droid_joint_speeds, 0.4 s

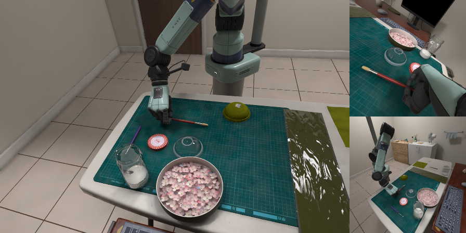R joints -52 48 -47 112 -78 -54 73, 470 225 22, -11 12 -99, 65 76 1, 0, tips 18 36 105, 19 53 107, 7 45 65, -10 41 58, -21 41 53. Camera 690 776 562, -30 -69 -66, -87 48 -10

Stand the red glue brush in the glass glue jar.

[-0.34, -0.35, -0.25, 0.07, 0.02, 0.26, -0.47, 1.00, 0.000, 0.000, 0.000, 0.000, 0.000, 0.000, 0.000, 0.000, 0.000, 0.000, 0.000, 0.000, 0.000, 0.000, 0.000]
